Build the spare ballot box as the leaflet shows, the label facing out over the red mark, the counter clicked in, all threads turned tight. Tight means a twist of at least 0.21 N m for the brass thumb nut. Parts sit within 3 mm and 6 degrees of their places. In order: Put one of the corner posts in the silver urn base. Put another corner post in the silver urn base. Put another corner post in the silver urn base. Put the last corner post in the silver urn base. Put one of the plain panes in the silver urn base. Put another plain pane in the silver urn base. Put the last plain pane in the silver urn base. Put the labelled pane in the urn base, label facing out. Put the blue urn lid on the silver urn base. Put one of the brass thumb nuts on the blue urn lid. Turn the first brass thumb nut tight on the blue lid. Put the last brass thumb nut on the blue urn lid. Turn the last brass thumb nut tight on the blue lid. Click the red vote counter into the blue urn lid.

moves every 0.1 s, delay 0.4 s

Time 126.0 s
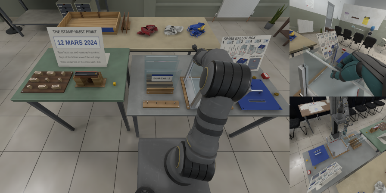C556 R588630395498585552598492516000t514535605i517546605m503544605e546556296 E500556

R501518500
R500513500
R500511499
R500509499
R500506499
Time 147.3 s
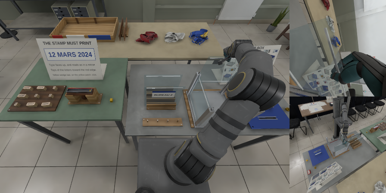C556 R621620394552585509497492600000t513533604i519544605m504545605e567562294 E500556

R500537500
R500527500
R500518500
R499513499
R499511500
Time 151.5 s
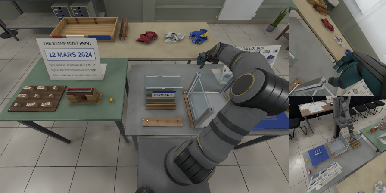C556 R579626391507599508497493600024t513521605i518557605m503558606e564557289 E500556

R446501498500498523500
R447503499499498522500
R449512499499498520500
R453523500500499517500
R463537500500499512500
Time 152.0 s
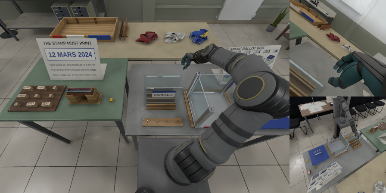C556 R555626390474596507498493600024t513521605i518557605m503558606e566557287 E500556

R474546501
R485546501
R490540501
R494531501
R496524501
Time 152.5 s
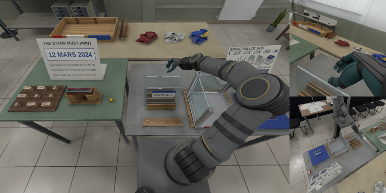C556 R534635389450587505498493600024t513521605i518557605m503558606e572562291 E500556

R498515500
R499507500
hold
hold
hold
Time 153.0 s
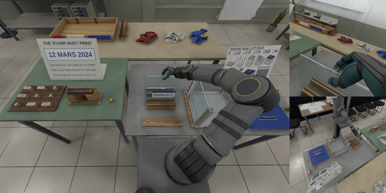C556 R530651389450586504498493600024t513521605i518557605m503558606e576571298 E500556

Rt500506500i499495500m500494500
hold
Ri500495500m500494500
Rt500505500i500494500m500494500
Rt500505500i500495500m500494500
Rt500505500i500494500m500494500
Rt500505500i500494500m500494500
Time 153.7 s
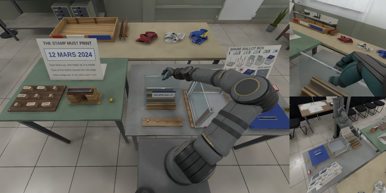C556 R529652389450586505498493600016t513525605i518554605m503554606e577572299 E500556

Rt500505500i500494500m500495500
Rt500504499i500497499m500498499
Rt501512495i499494496m501497497
Rt502518492i499489494m501495496
Rt502520491i499489494m500494496
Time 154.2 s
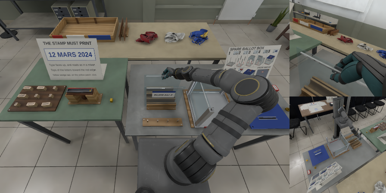C556 R529652389450586505498493600002t513531605i518546606m503546606e577572299 E500556

Ri499488495m500493497
hold
Ri499487494
Rt503518492i500487494m501492496
hold
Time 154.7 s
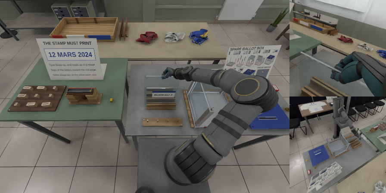C556 R529652389450586505498493600000t513534604i517545605m503545605e577572299 E500556

Ri501490496
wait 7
R501488500
R501476501
R500462501
R500456501
R501458501
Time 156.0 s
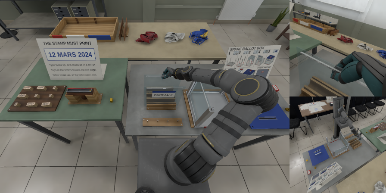C556 R529652389450586505498493600000t513534604i517545605m504544605e577572298 E500556

R501466500
R500480500
hold
hold
hold
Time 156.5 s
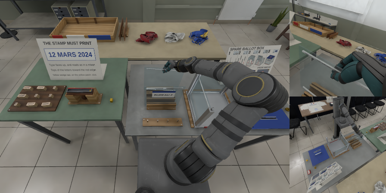C556 R530636390450586505498493600000t514534604i517545605m504544605e572564294 E500556

R501497500
R502493500
R503484500
R504475500
R505463500
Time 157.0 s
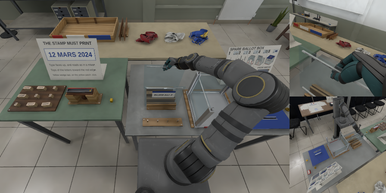C556 R529633390450586505498493600000t514534604i517545605m504544605e570562292 E500556

R506453500
R507445500
R508440500
R511438499500501500500
R514440498500502500500
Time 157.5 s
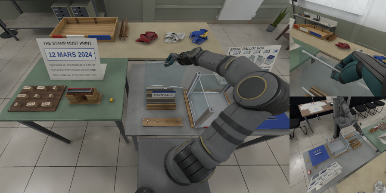C556 R531624390450586505498493600000t514534604i517545605m504544605e568559290 E500556

R521446496500505500500
R527453494500508500500
R538464491500512500500
R546474488500515501500
R554485486500518501500
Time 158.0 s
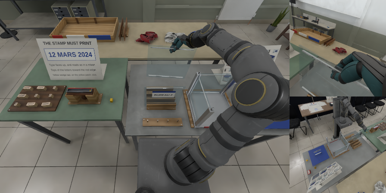C556 R535598389450586506499493600000t514534604i517545605m504544605e561553283 E500556

R557492484500520501500
R560496483500521500500
R561498483500522500500
R562499483500522500500
R561500483500522500500
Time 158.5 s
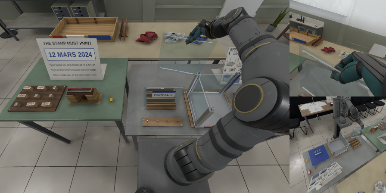C556 R553585385452586516520493598000t514534604i517545605m504544605e556549276 E500556

R561500482499522500500
R561499482499522500500
R561499483500522500500
R561499483500522500500
R561499483500522499500
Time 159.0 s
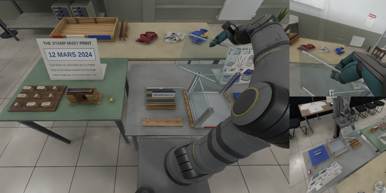C556 R580585378459586531551493586000t514534604i517545605m504544605e552547271 E500556

R561499483500522499500
R560499483500522500500
R560499484500522500500
R560499484500522500500e520508505
R560499484500522499500
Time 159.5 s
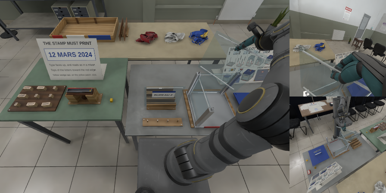C556 R608584371471586543576493564000t514534604i517545605m504544605e554547271 E500556

R559500484500522500500
R556501485500521500500
R550503487500519500500
R543505489500516499500
R532506492500513499500
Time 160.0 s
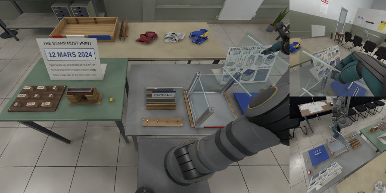C556 R635584364487586550593494536000t514534604i517545605m504544605e562550273 E500556

R523506495500509499500
R513504497
R507503498500503500500
hold
hold
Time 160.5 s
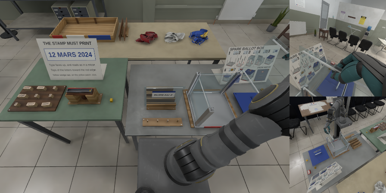C556 R655587359500586551599494511000t514534604i517545605m504544605e570556278 E500556

hold
hold
hold
R499499501
hold
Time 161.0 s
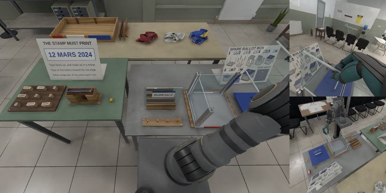C556 R658588359501586552600494507000t514534604i517545605m504544605e571557280 E500556

hold
hold
hold
hold
R500498500501499500500
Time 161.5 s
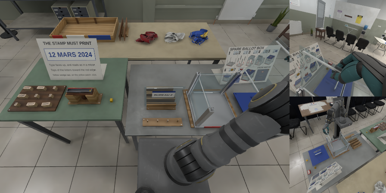C556 R658588359501586552600494508000t514534604i517545605m504544605e571557280 E500556

R501499500
R501500499501499500500
R501502500501499500500
R500504500
R500507500
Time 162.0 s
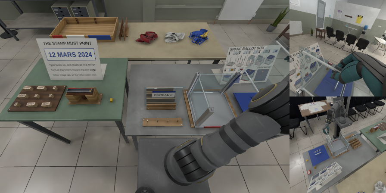C556 R658588359501585552599494508000t514534604i517545605m504544605e571557280 E500556

R500508500
R500509500
R500507500
R500504500
hold
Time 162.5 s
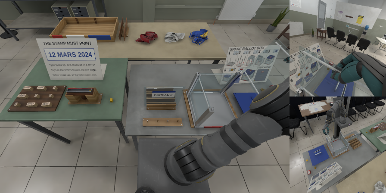C556 R658590359501585553599494509000t514534604i517545605m504544605e572557279 E500556

R499500500
hold
hold
hold
hold
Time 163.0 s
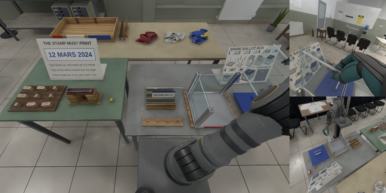C556 R658593359501585553599494509000t514534604i517545605m504544605e572557279 E500556

hold
hold
hold
hold
hold
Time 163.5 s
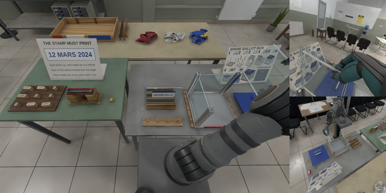C556 R658593359501585553599494509000t514534604i517545605m504544605e572557279 E500556

hold
R500499501
R500500501
R500501501
R500501501
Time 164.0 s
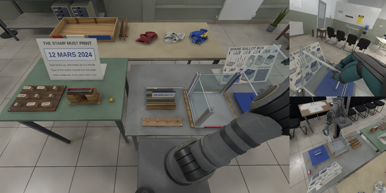C556 R658593359501585553599494509000t514534604i517545605m504544605e572557279 E500556

R499501501
hold
R499500501
R500501501
R500502500
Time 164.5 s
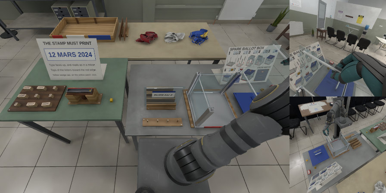C556 R658593359501585553599494509000t514534604i517545605m504544605e572557279 E500556

R500503498
R500502496
R499501496
R499502498
R499503499
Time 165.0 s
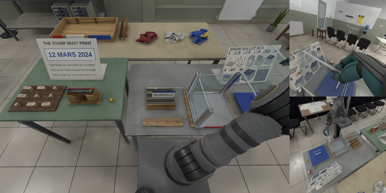C556 R658595359500585553599494509000t514534604i517545605m504544605e572557279 E500556

R500503500
R500503501
R500503502
hold
hold
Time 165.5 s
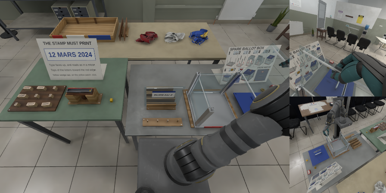C556 R658596358501585553599494509000t514534604i517545605m504544605e572557279 E500556

hold
R496504502499500498500
R493510504498500496500
R491521506497499495500
R492529505498499496500
R495541503
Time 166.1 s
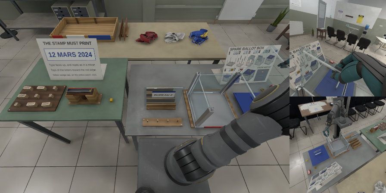C556 R658597359501585553599494509000t514534604i517545605m504544605e572557279 E500556

R498549501499500499500
R499554501
R500555501
R499554500
R500554500
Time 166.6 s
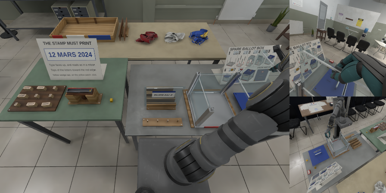C556 R656607360505586551599489510000t514534604i517545606m504544605e570556281 E500556

R499552500
R500549500
R499539500
R500529500
R499519500
